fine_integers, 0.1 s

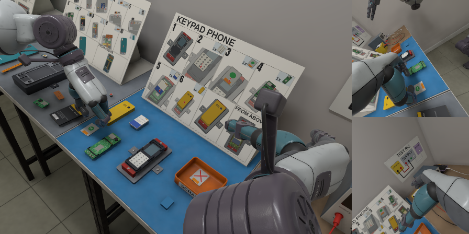R 663 -257 294, 66 60 -45, 63 -77 -11, 119, tips 21 -14 152, 30 130 154, 6 130 155. L 609 196 45, 3 -1 -100, -6 100 -1, 20, tips 24 -30 134, 25 -86 135, 9 -55 93. Camera 321 -302 586, 59 43 -68, 65 -75 9
66339,-25749,29373,-22496,-7172,-13166,11900,2127,-1354,15192,2995,12956,15361,573,13024,15452,60916,19578,4549,-968,31121,-168,1963,2429,-3017,13387,2519,-8566,13544,859,-5473,9307

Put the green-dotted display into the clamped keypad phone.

66367,-25750,29315,-22517,-7159,-13154,11900,2125,-1353,15192,2996,12954,15362,572,13023,15453,60658,20651,2121,-949,31353,-139,1948,2436,-3025,13387,2495,-8578,13548,860,-5483,9310
